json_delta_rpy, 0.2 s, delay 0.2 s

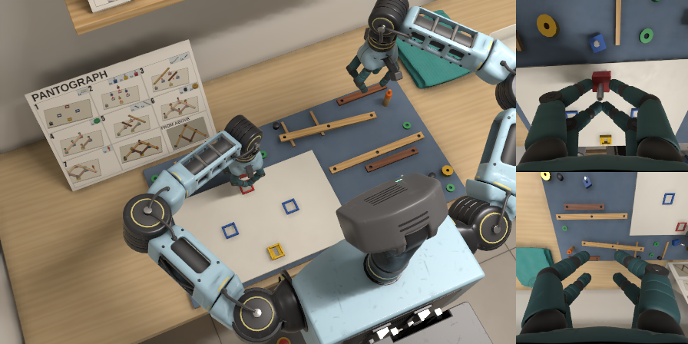R 489 -226 1123, 0 0 -100, 0 100 0, 32, tips 19 -24 131, 19 24 131, -19 24 131, -19 -24 131. L 466 106 910, 1 0 -100, -6 -100 -1, 19, tips 19 16 130, 19 -19 131, -19 -5 130, -19 6 130. Base. Camera -139 309 2242, 41 -16 -90, -39 -92 -1

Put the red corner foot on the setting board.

{"left": {"position": {"x": -0.3, "y": -0.2, "z": -3.9}, "rotation": {"roll": 0.2, "pitch": 0.4, "yaw": 0.0}, "grip": 0.03}}
